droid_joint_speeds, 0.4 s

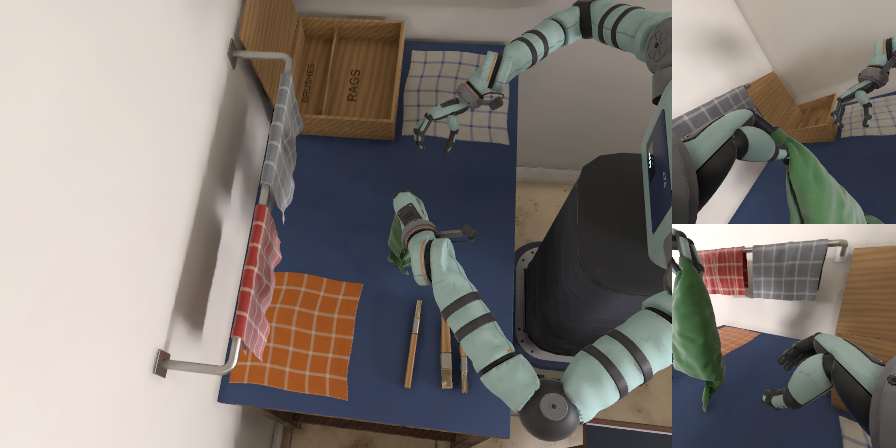R joints 26 52 -27 119 58 -46 75, 496 -132 140, 11 71 -69, 99 1 16, 40, tips 13 13 104, 18 65 105, 4 66 105. L joints 77 62 -64 102 112 -34 11, 538 56 245, -1 -47 -88, -64 68 -36, 0, tips 12 -39 105, 20 -42 105, 3 -36 104. Torso joints 236. Base. Camera 519 560 1364, 13 -37 -92, -99 -12 -9

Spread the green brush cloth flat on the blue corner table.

[0.19, 0.09, -0.11, -0.24, 0.52, 0.30, -0.33, 0.50, 0.000, 0.000, 0.000, 0.000, 0.000, 0.000, 0.000, 0.000, 0.000, -0.04, -0.26, 0.46, -0.42, 0.81, -0.68, -0.90, 1.00, 0.000, 0.000, 0.000, 0.000, 0.000, 0.000, 0.000, 0.000, 0.000, 0.000, 0.000, 0.000, 0.000]
